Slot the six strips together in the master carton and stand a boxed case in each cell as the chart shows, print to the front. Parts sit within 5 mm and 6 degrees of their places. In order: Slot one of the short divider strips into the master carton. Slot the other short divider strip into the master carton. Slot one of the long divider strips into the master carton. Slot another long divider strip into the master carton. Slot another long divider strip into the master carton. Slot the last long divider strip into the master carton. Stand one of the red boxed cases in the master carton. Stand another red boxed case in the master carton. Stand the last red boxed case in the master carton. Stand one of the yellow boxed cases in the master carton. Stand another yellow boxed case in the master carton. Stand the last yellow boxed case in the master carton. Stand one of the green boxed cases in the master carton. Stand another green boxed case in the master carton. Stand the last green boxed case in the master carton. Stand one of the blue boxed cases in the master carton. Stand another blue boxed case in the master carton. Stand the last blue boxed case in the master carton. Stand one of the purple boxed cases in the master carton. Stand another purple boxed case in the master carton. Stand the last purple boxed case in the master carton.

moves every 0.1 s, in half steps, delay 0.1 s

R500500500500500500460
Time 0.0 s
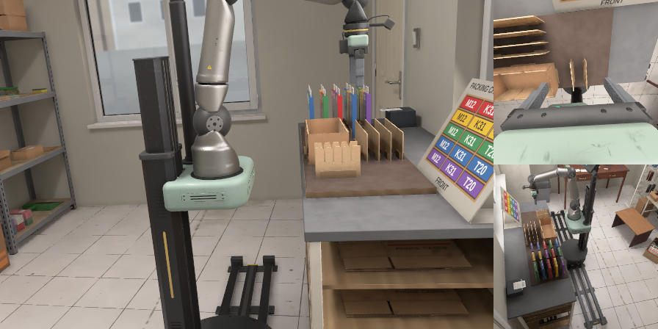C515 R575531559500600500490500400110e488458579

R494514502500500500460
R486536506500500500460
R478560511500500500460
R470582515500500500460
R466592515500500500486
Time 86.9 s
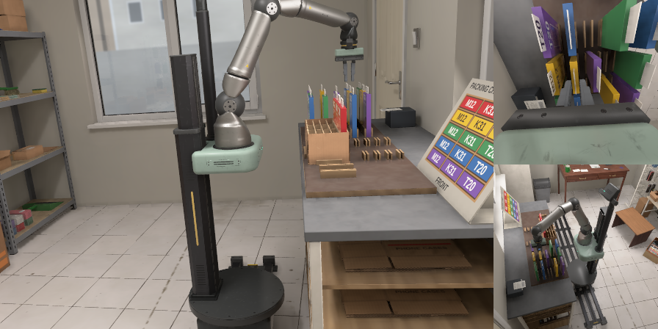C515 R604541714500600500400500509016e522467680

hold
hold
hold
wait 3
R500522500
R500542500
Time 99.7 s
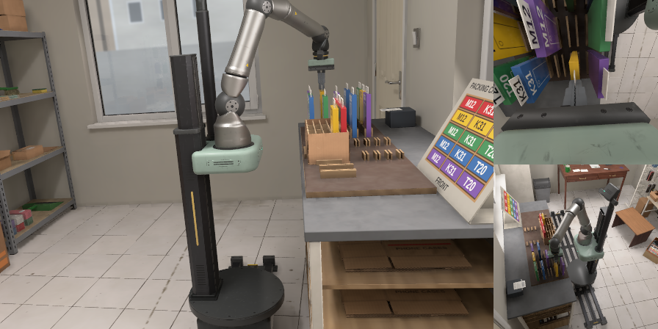C515 R579550742500600500400500509001e513464686

R500444500
R500422498
R500412494
R497408480
R495404464
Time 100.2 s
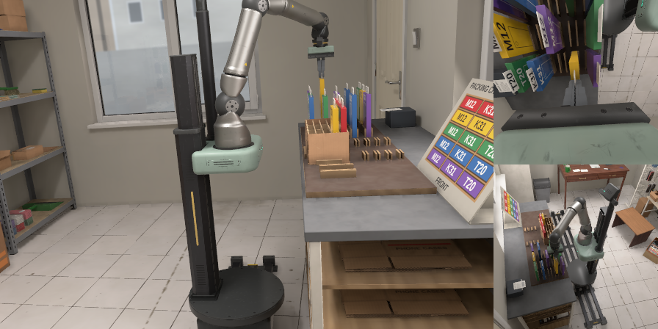C515 R578532741500600500400500509001e507461685

R493404452
R491408446
R492410438
R492414432
R490422426
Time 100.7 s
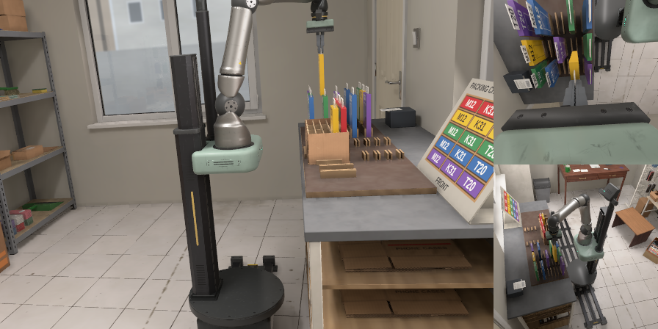C515 R576506726500600500400500509001e498459681

R490430418
R488448408
R487468398
R487484394
R489494392
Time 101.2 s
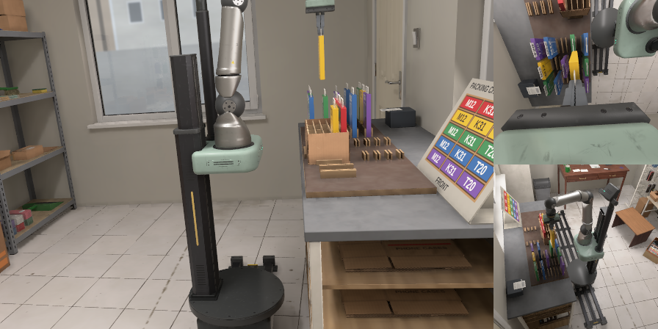C515 R573492704500600500400500509001e490457678

R489504392
R487512392
R487522394
R489532396
R489542400
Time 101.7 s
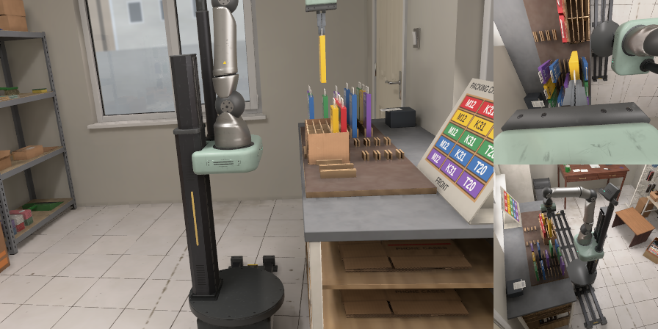C515 R569495671500600500400500509001e481457676

R491550404
R491554406
R491556406
R494556406
R498556408
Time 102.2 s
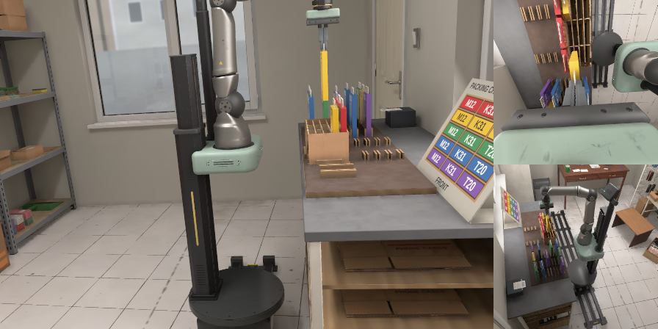C515 R567509644500600500400500509001e483457674

R504552416
R508546428
R511532448
R509518468
R504508486
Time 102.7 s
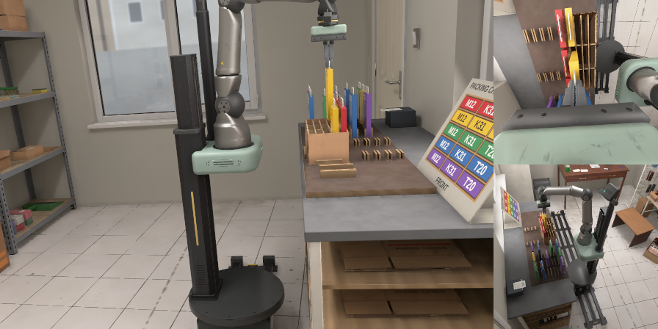C515 R568522624500600500400500509001e491457669

hold
hold
hold
hold
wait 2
R500514500
